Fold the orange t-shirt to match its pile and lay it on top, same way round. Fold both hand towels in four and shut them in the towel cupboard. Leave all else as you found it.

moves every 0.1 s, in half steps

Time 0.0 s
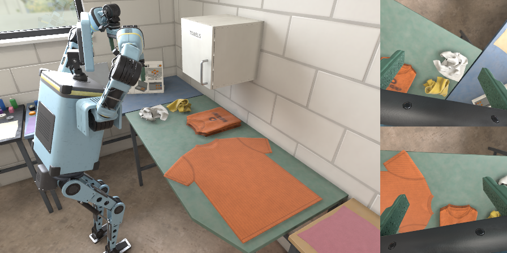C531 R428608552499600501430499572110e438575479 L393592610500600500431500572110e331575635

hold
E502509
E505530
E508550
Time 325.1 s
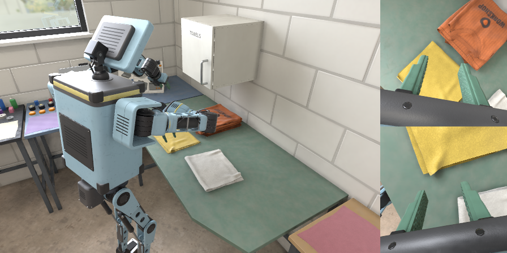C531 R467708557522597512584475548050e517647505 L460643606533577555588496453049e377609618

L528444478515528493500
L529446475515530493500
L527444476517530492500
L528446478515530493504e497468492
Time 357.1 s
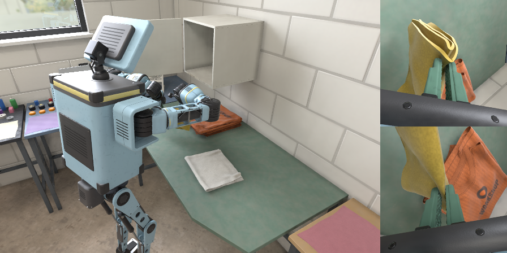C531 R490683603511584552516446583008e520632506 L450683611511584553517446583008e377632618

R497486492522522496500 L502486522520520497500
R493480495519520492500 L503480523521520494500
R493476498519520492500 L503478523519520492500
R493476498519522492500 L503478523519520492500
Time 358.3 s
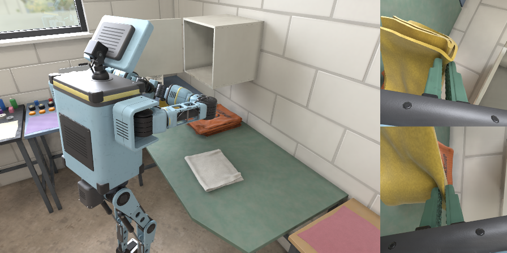C531 R485659602549551570529414542008e517632511 L452659624549552570529414543007e358623623

R492422509514510489500e486452524 L502422522515510490500
R492420509514510489500e486428524 L500422520514510489500
R493420508515510490500e482416522 L499420518516510488500e466468499
R491424507515510490500e476414519 L498422520515510490500e466470499
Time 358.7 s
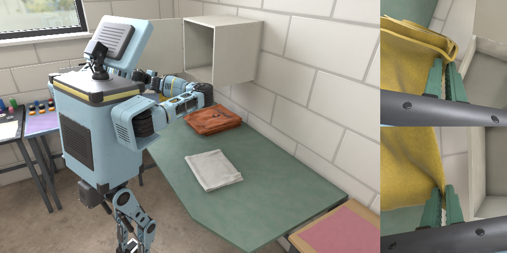C531 R483642603558539571525408530008e513618516 L452642629558539571525408530007e351616623

R491416507511508491500e474406513 L498416517511508491500e469468496
R492416506503506495500e474408505 L495416514506506495500e476466496
R492418506503506498500e476428501 L496416511505504496500e479466493
R492416506505506496500 L496414511505504496500e481466492
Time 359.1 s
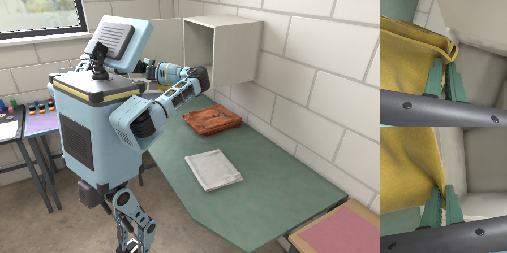C531 R481623605563533570522406525008e507599518 L451623631563533570522406525007e345609622

R491414507505504496500 L494414512505504496500e481466492
R491418507503504498500 L494420512503504498500e484470492
R492414506505504496500 L493414511503504495500e485470491
R492416506503504495500 L493418511503504495500e487470490
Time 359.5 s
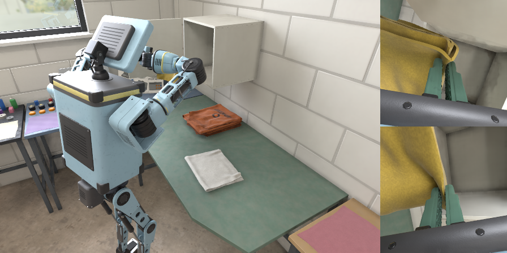C531 R479607606565530569521405522008e503590518 L450606634566530569521405522007e341602620

R495452504 L497454505503502498500
R498484501502500499500 L500482503
hold
R502500499
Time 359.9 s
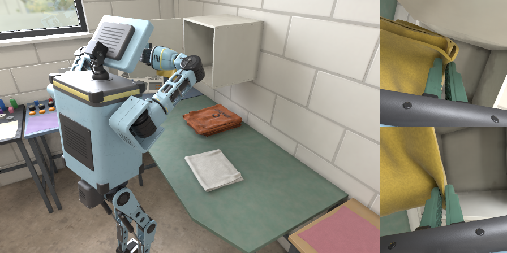C531 R479601607566529569520404521008e501587518 L450600635567529569520404521007e341599619

L499500498
hold
E500494
E500473
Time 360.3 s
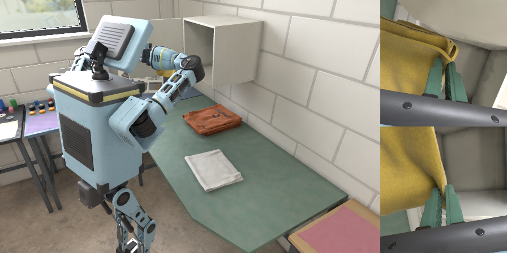C531 R478601607566529569520404521008e501587518 L450600634567529569520404520007e341599619

E500443
E500418
E500411
E500427
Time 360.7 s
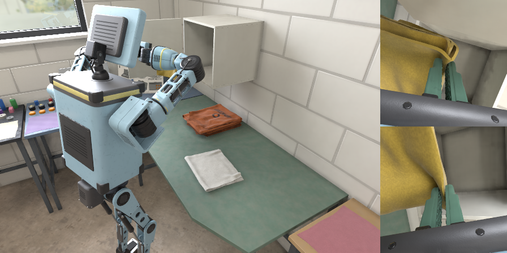C531 R479601607566529569520404521008e501587518 L450600634567529569520404520007e341599619

hold
hold
hold
hold
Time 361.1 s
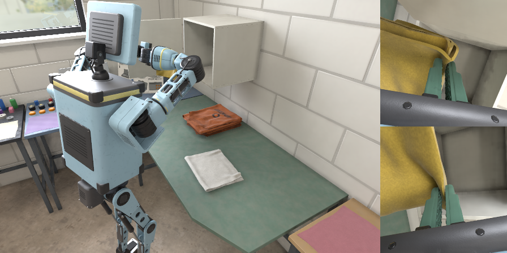C531 R479601607566529569520404521008e501587518 L450600634567529569520404520007e341600619

hold
hold
hold
hold
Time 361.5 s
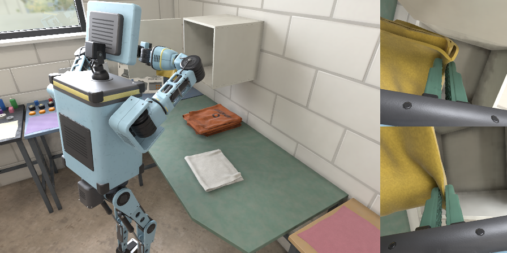C531 R479601607566529569520404521008e501587518 L450600634567529569520404520007e341600619

hold
hold
hold
hold
